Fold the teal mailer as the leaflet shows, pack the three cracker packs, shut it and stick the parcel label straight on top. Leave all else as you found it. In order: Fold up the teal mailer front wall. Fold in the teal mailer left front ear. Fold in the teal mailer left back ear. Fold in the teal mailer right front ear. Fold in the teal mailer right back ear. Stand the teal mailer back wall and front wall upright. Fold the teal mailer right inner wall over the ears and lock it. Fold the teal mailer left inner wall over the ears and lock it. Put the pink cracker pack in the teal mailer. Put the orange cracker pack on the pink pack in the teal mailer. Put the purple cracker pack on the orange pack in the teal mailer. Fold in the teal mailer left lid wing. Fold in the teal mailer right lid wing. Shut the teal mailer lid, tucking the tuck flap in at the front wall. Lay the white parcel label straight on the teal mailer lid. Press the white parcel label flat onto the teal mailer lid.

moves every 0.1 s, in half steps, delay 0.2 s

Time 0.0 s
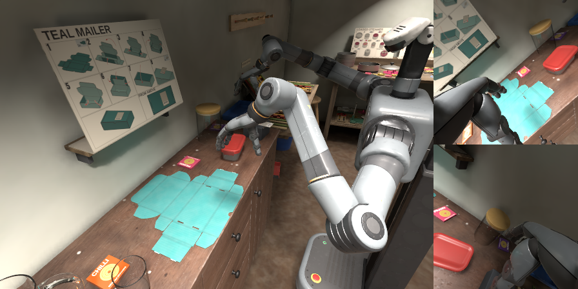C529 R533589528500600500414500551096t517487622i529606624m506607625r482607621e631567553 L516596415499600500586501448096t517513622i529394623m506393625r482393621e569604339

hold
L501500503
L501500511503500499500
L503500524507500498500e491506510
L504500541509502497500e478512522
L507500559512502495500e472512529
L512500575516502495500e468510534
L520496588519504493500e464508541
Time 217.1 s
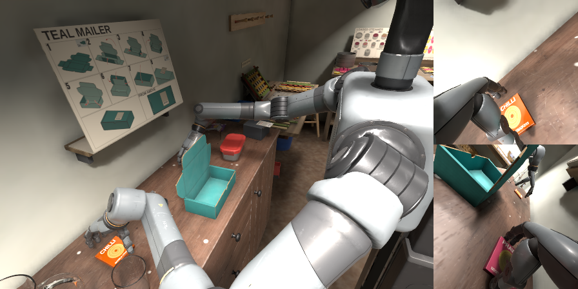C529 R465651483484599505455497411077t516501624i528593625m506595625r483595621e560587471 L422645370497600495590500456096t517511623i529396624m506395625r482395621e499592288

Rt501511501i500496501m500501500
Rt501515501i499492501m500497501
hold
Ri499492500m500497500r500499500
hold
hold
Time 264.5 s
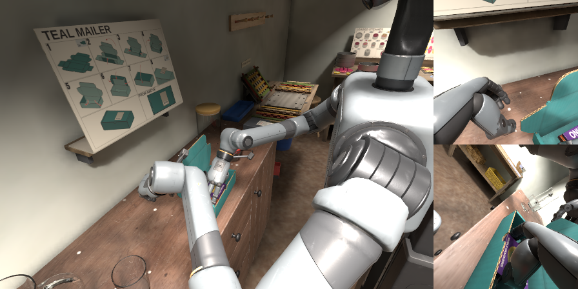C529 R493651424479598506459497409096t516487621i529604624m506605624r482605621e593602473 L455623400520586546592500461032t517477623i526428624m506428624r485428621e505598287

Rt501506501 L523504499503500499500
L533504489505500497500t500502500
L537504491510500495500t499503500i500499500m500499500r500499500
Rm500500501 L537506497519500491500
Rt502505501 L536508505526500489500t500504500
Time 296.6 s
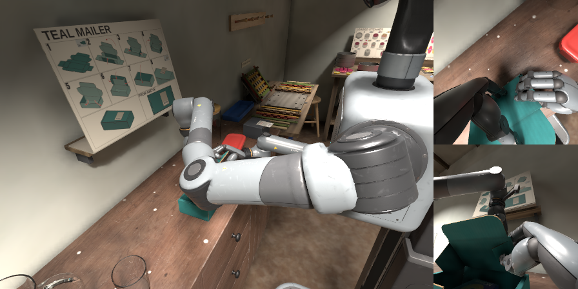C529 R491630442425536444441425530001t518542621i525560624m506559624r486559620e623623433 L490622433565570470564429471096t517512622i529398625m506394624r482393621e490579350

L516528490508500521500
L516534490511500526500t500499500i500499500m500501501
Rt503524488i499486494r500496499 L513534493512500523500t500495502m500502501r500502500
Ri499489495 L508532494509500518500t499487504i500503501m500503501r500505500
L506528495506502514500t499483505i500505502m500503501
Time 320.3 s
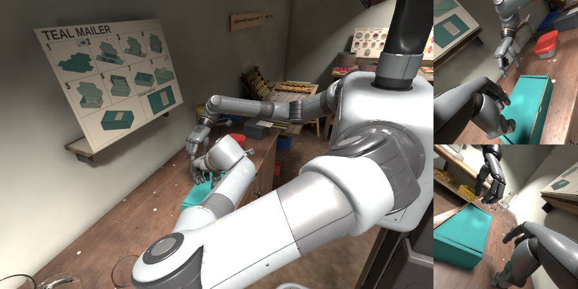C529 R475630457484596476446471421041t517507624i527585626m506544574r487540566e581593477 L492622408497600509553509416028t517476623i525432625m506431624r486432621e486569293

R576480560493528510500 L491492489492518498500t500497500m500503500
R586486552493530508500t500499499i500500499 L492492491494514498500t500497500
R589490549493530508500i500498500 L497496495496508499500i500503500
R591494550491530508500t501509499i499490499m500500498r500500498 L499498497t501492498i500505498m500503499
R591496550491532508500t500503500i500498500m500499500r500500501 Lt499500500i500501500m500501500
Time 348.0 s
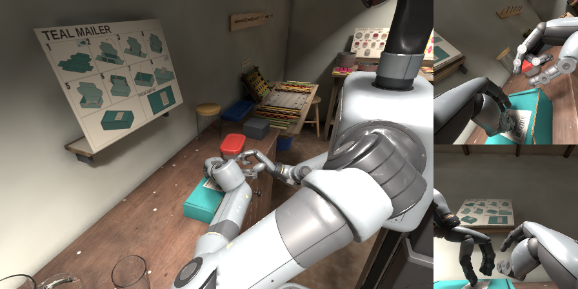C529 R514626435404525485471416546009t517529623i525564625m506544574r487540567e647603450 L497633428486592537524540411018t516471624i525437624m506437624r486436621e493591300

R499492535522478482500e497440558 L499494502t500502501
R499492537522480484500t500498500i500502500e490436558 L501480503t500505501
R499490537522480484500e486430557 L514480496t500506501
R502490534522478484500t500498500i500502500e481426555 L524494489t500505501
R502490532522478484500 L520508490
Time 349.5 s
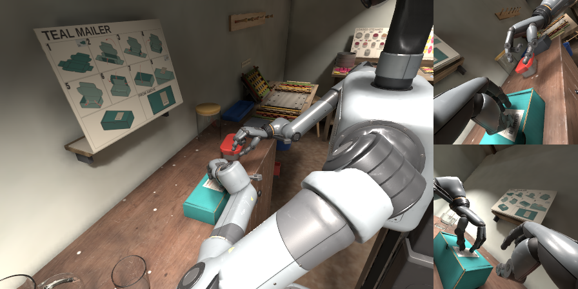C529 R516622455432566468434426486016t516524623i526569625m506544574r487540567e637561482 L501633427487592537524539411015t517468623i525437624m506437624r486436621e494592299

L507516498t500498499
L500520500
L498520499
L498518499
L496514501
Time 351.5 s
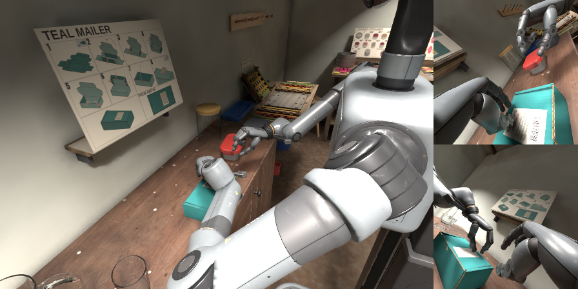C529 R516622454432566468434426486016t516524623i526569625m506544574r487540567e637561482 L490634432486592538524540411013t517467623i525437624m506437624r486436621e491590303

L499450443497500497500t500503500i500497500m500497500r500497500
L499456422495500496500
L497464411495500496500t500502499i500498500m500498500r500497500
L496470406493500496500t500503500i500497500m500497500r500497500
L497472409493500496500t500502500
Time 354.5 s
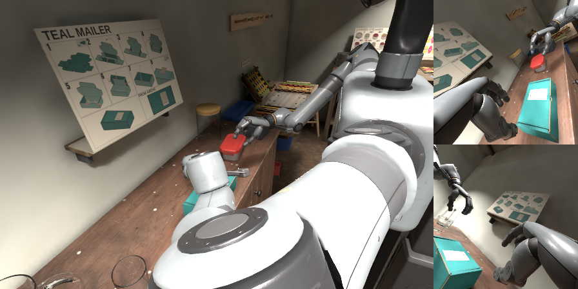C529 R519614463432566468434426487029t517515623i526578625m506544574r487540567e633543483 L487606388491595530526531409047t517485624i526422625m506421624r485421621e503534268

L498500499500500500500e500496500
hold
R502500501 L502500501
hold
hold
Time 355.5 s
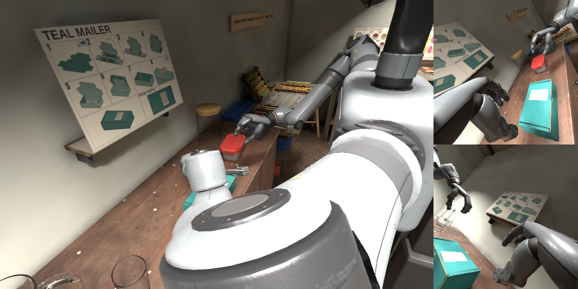C529 R520612464432566468434426487031t517514623i526579625m506544574r487540567e631538483 L487605386491595530526531408050t516487624i527420625m506420624r484420621e505531268

hold
hold
hold
hold
hold
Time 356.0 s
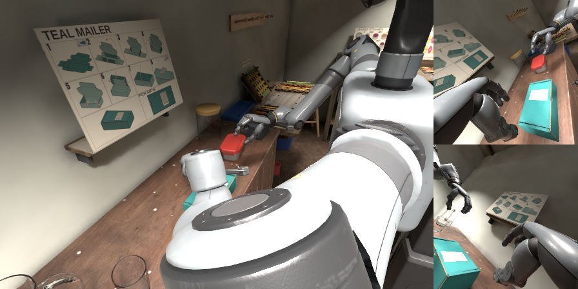C529 R520612464432566468434426486031t517514623i526579625m506544574r487540567e631538483 L487605386491595530526531408050t516487624i527420625m506420624r484420621e505531268

done
